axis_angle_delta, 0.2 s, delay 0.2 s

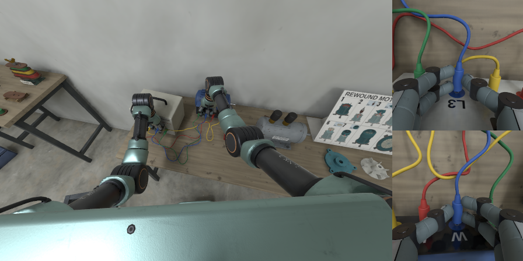R 643 -91 76, 4 9 -99, 19 98 10, 8, tips 0 -13 145, 12 12 146, -12 11 146. L 562 201 60, 3 -1 -100, 31 95 0, 7, tips 0 13 145, 12 -12 147, -12 -12 147. Base. Camera 122 -3 721, 54 -3 -84, -5 -100 0

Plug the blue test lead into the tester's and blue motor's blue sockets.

right position: -0.4 0.1 -0.2; rotation: -0.35 0.94 -0.01 0.1; gripper: 1.3; thumb: 0.0 -0.3 0.0; index: 0.0 0.3 0.0; middle: 0.0 0.4 0.0
left position: -0.4 0.2 -0.1; rotation: -0.03 -0.02 -1.00 3.0; gripper: 1.5; thumb: 0.0 0.5 0.0; index: 0.0 -0.5 0.0; middle: 0.0 -0.4 0.0
base: 0.0 0.0 0.0
